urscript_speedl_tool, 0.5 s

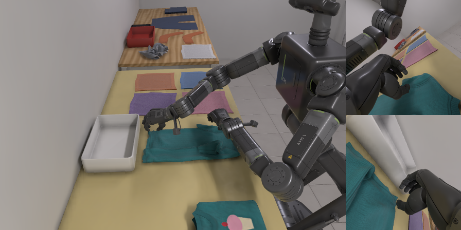R -111 750 1082, -17 87 47, -98 -19 -1, 28, tips 13 25 124, 22 68 125, 4 68 126, -12 68 122, -27 70 109. L 192 740 1094, -11 84 53, 14 54 -83, 24, tips 13 -27 123, 22 -66 126, 3 -66 126, -13 -66 122, -28 -67 109. Base. Camera 823, -1 53 85, 100 3 0

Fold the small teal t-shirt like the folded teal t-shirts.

speedl(in_tool([-0.053, -0.006, 0.041, 0.20, 0.51, -0.06]), a=5) # right
rq_move(182) # right
set_thumb([0.002, 0.002, 0.001]) # right
set_index([-0.002, -0.002, 0.000]) # right
set_middle([0.000, 0.000, 0.000]) # right
set_ring([0.000, 0.000, 0.000]) # right
set_little([0.000, 0.000, 0.000]) # right
speedl(in_tool([-0.006, -0.060, 0.056, -0.60, 0.07, 0.18]), a=5) # left
rq_move(195) # left
set_thumb([0.004, -0.002, 0.002]) # left
set_index([-0.002, 0.002, 0.000]) # left
set_middle([0.002, 0.002, -0.001]) # left
set_ring([0.000, 0.000, 0.000]) # left
set_little([0.000, 0.000, 0.000]) # left
set_base([0.000, 0.000, 0.000])
